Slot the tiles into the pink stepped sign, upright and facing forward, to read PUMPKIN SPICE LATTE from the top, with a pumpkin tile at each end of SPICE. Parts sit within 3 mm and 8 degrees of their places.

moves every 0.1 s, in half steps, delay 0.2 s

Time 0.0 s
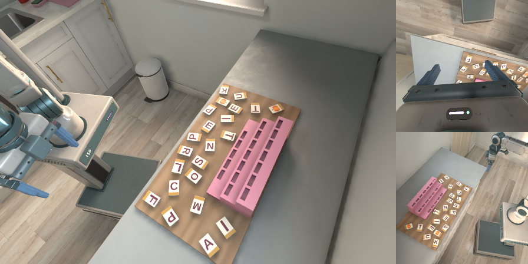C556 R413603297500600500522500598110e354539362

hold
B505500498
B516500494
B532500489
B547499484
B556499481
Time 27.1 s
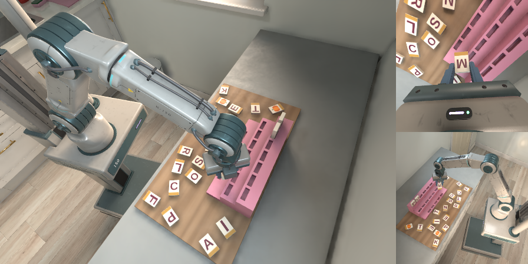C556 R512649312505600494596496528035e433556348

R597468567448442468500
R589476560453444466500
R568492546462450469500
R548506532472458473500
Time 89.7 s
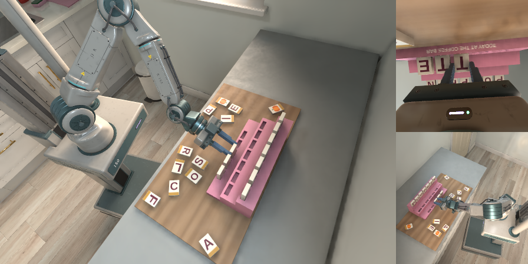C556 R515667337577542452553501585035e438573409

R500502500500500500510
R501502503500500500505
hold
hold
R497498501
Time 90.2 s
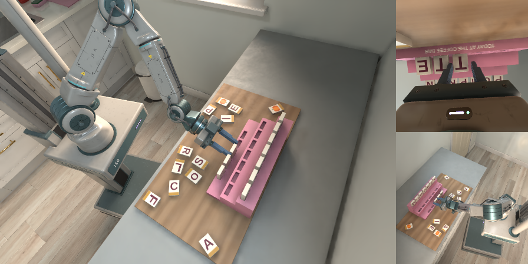C556 R515667338577542452553501585040e438573409

R489494507
R481488510499500502500
R476486515499498504500
R473484509493492512500
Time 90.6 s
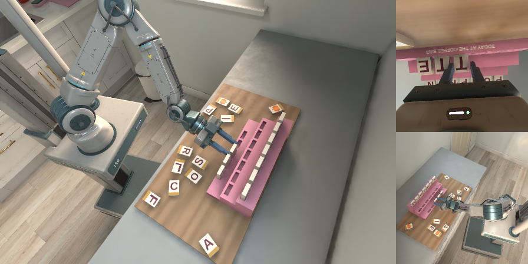C556 R514667338577542452553501585040e436572410

R466484494480480533500
R462482471465468549500
R462486446457456559500
R466490428456450563507
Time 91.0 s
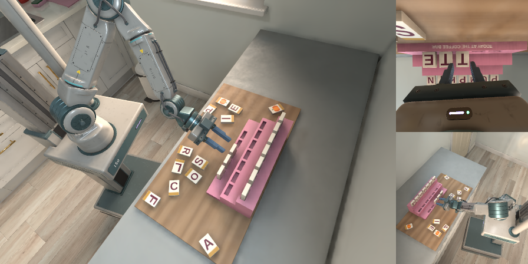C556 R507664339574549454543517589040e429564407

R469492414457446561500
R469494408456442556500
R473496405458440553500
R473500403458440551500e501478403
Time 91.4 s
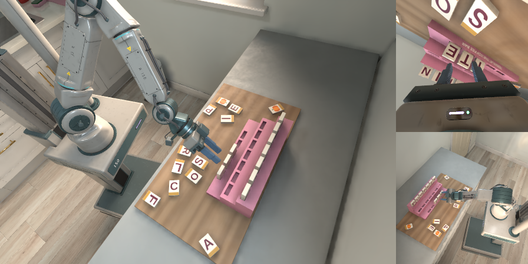C556 R501662324564566461496553585047e427554388

R477500400459438549500e503486410
R477502400458436546500e507494417
R478504401456436544500e513502428
R480508401456434544500e524514445
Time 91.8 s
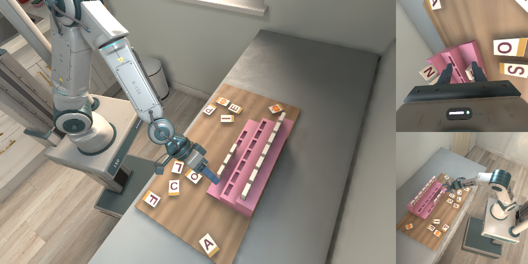C556 R495662304554577466443563553047e428551369

R482512402456432546500e538526460
R482516404456432546500e545534470
R481520410454432545500e548536473
R484524420455436543500
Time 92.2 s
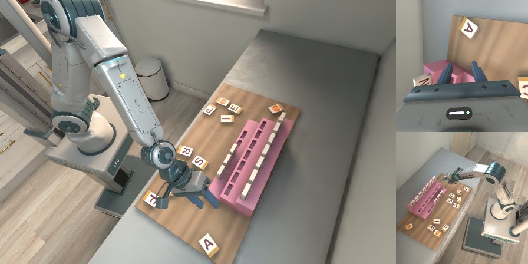C556 R491664284545582465412548500047e435556360

R489528436458444540500
R492528457464454534500
R496524477474466525500
R495516490484480515500
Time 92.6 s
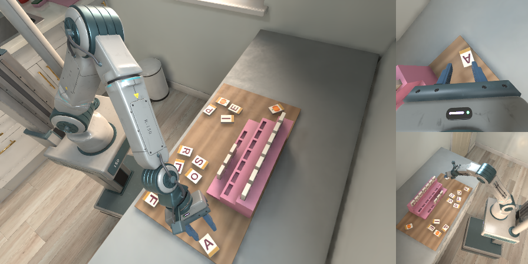C556 R488669269537583458413514452047e443563355

R499508497493492508500
hold
hold
hold
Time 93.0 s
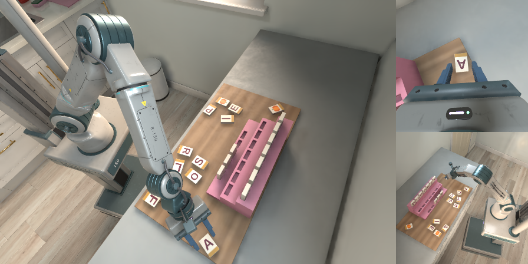C556 R487672267534582454420500440047e445565355

R500516500501498498500
R500532500501496498500
R500536500
R502526501
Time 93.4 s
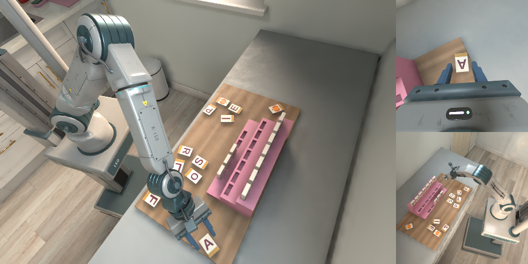C556 R487674267535582454420500440047e446566354

hold
R500504500
hold
R497500501500500500479
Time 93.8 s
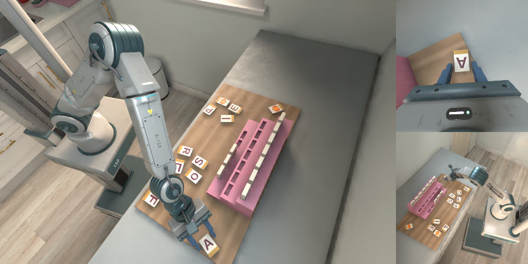C556 R488678267535582455421501439047e449569355

hold
R500500500
hold
hold
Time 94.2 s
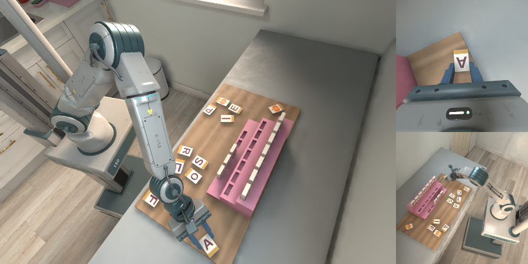C556 R488678267535582455421501439035e449569355

hold
R500478500501502498500
R501452503503506492500
R505424517513520477500
R512412532522534461500
R521408552531544450500
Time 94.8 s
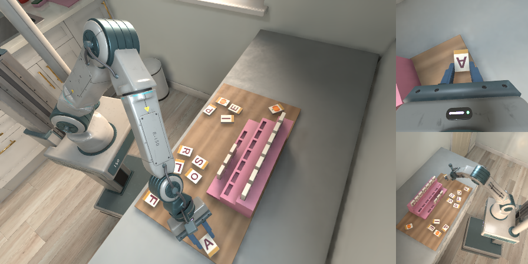C556 R488672268537581455419504442035e442562354

R528414570538548443500
R534424582542550443500
R536432589543552445500
R538444595546550449500
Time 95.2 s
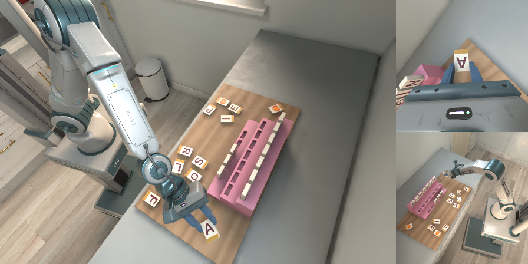C556 R493654279552575459414545474035e425549358

R539452597548550449500
R541460598550550450500
R540466600551550453500
R540474602552548455500
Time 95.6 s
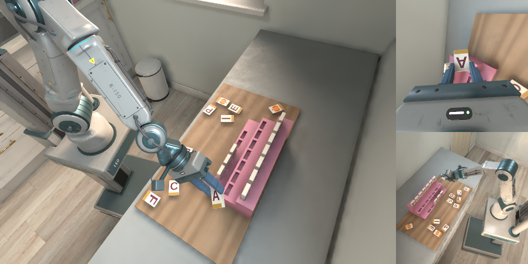C556 R500643298564566461437574523035e415545368

R540480600554550456500
R540492600556550457500
R542502600557552459500
R539516597559552460500
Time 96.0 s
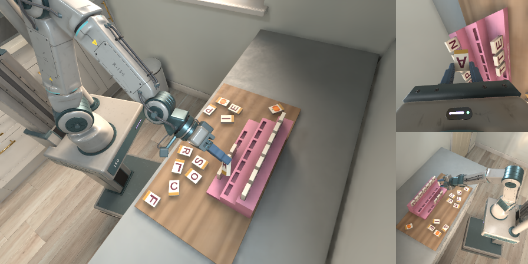C556 R509638318570559460477571566035e413545381

R538530595560552462500
R533550584557550465500
R527564572554546468500
R518572549545538476500
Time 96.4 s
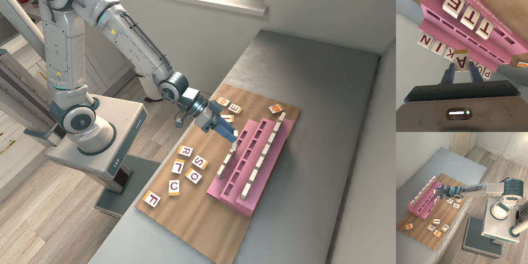C556 R517642338571556458523538590035e418552397

R511570527534528483500
R506558513523518489500
R502544507515512495500
R499526504508506496500
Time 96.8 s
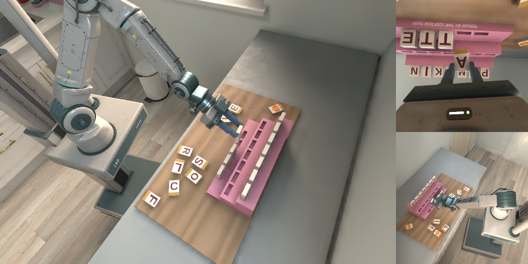C556 R521656347570557457549506587035e427559402

R499514502
hold
R501500498502500501500
hold
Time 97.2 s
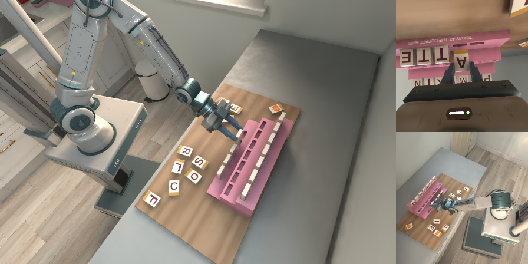C556 R521661348570557457553501585035e429561401

hold
R500502500
R500506500
R499508496500502500500
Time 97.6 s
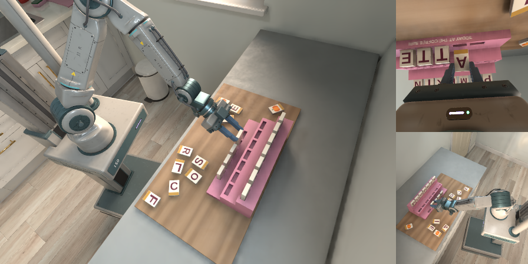C556 R521661347570558457553500585035e429561400

R499510496
R499510496
R499512497e509508505
R499512497
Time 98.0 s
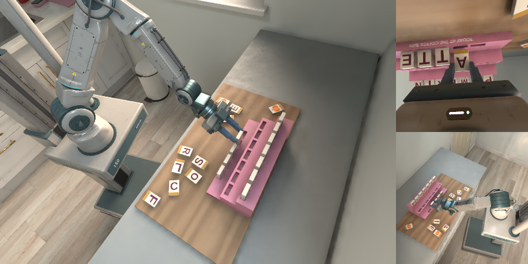C556 R521663347569558456553500585035e431562401

R500512500
R500512500
R500512500
R500512500
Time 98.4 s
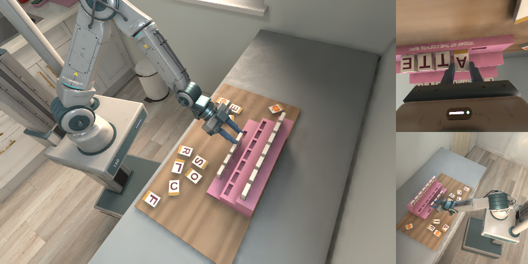C556 R521665347569558456553500585035e432563401

hold
R500502500
hold
hold
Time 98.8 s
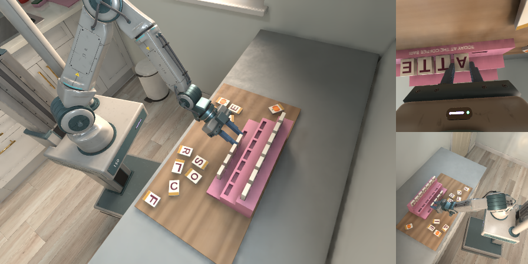C556 R521667347569558456553500585035e434564401

R500500500500500500510
R500500500500500500505
hold
R500500500
R497498501
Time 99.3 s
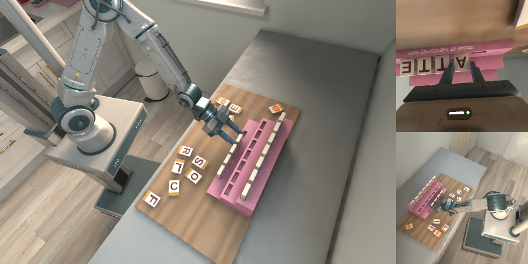C556 R521667347569557456553500585040e433564402

R491492507
R483486511
R477482515
R481480518512508496500
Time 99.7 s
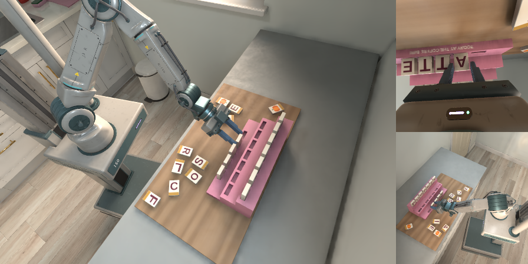C556 R519666348569557456553500585040e431563402

R489480526536524490500
R506482536557540484500
R528490546566548481500
R547498553571552481507
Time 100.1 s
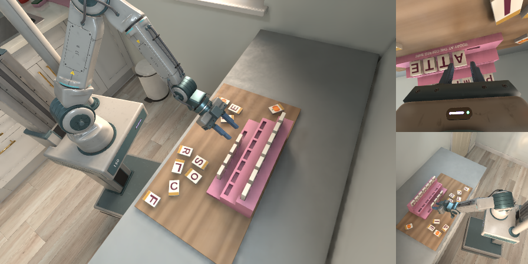C556 R517662353567562459565479573040e426558401

R559504555573552482500
R565506555574552484500
R569508555571552487500
R573510556570552489500
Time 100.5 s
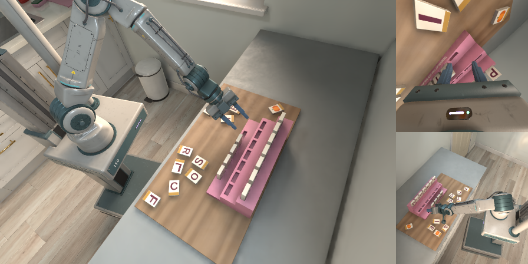C556 R528662364562572469578443525047e428564407

R574512554569552491500
R575512546570554494500
R575514546571554498500
R574518548572552501500
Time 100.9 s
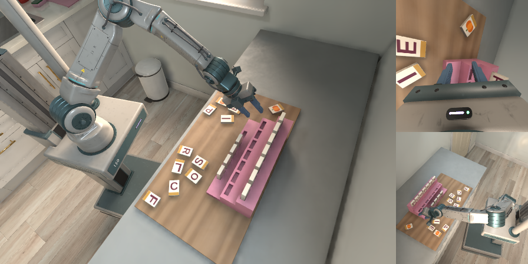C556 R543664375559579484572440466047e437579417

R572520543571552502500
R565520536569552504500
R554520532564546506500
R539518522555538507500e539526463
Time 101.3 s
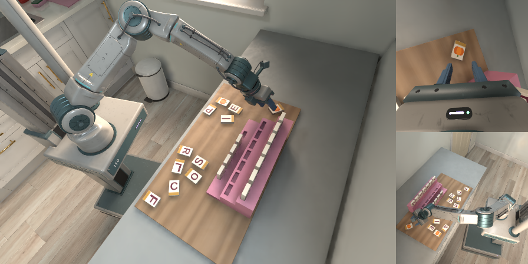C556 R558669384555583503551469420047e448588411

R522512510542528507500
R511508504526518503500
R504502501513508500500
hold
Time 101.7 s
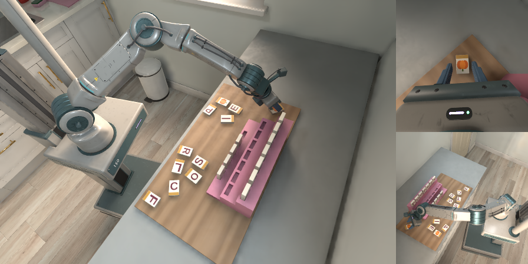C556 R563672387554582517533498405047e454592405

hold
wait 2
R501516496
R502532494500498500500
R502536494
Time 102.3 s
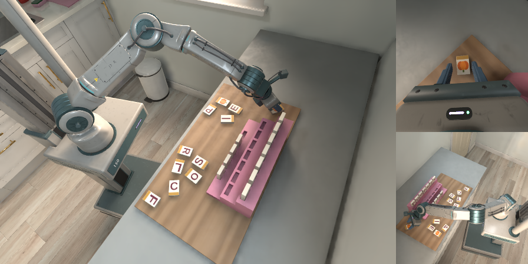C556 R564672387554582518532500405047e455592405

R501526496
R498514499
hold
hold
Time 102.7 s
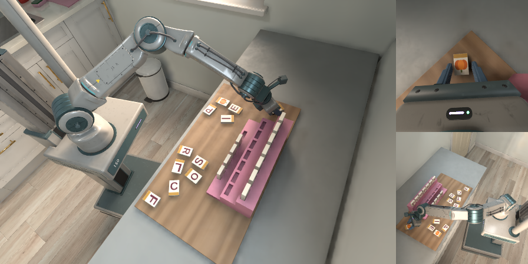C556 R564678386554582519533500406047e456595404

R500498500500500500479
hold
hold
hold
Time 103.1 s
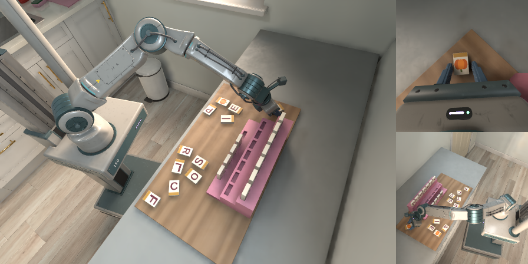C556 R564678386554582519533500405035e456594404

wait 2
R500480500496496501500
R499462497489490500500
R493452491471474502500e488492515
R486460484454458505500
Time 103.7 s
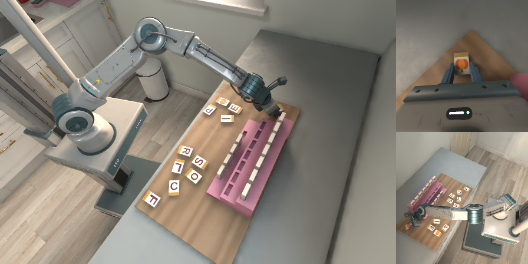C556 R564676386554582518534498406035e456593404

R481462476440446506500
R476458468433440508500
R472454460431440507500
R472456460431440507500
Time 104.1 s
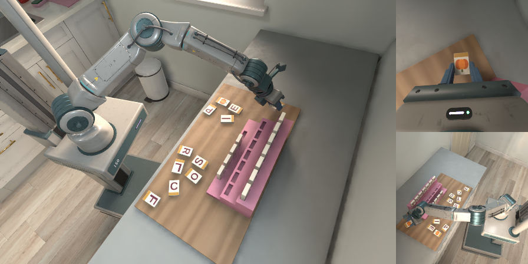C556 R561668383547588505561471426035e452592408

R471458457433440508500e471488534
R471460457433438508500e466488536
R469464457431438507500e462484535
R471466457431440507500
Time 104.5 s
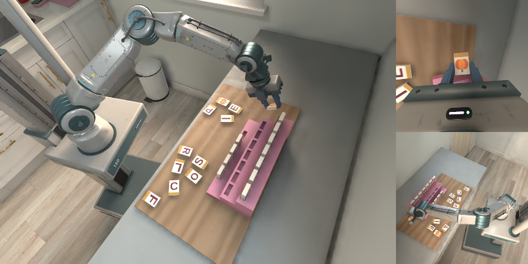C556 R555658374545587482585452478035e446588415

R471470457431440507500
R472476460433440508500
R473484463436442507500
R477490468438446505500
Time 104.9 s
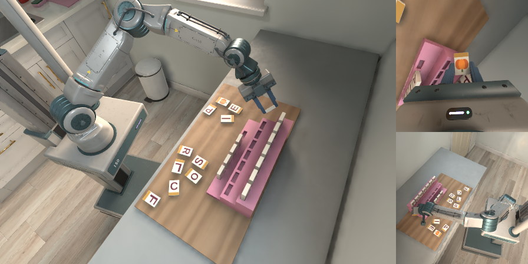C556 R549652366553577463584461538035e438583420

R481500476447454504500
R486508484458462504500
R493512489470472502500
R496514492480480501500
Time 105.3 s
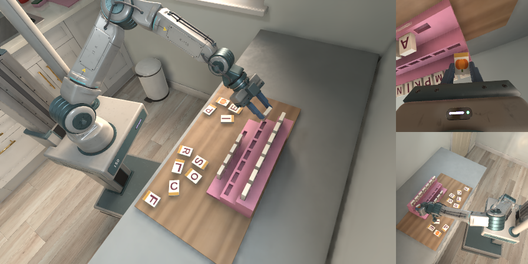C556 R545650360565562456564488576035e433577419

R499510497489490502500
R499506497493494502500
hold
hold
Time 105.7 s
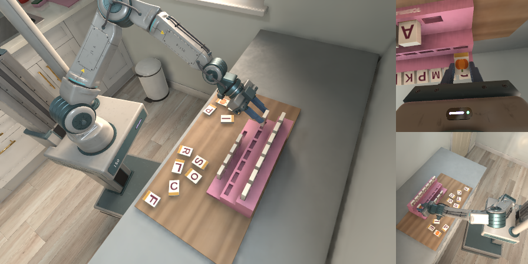C556 R544653359569558456554499584035e433577418

hold
R500502500
R500506500
R502510501498500499500
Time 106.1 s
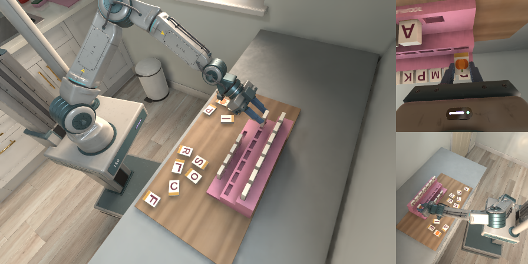C556 R544653359569557457553500585035e433576418

R502512501
R499512502
R498512499
R498512499
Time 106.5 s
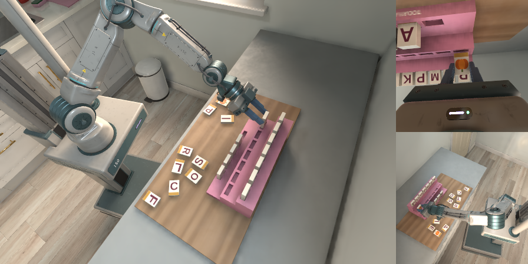C556 R544655359570557456553501585035e434578419

R501512498
R500512500
R500512500
R498512499
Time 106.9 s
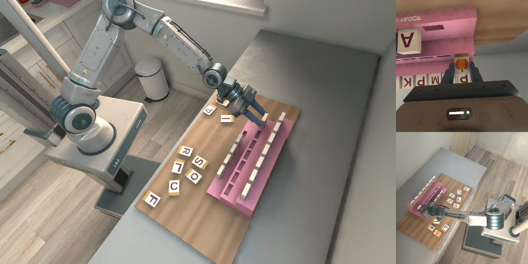C556 R544658359570557456553501585035e435579419

hold
hold
R501502498502500501510
R501502498502500501505
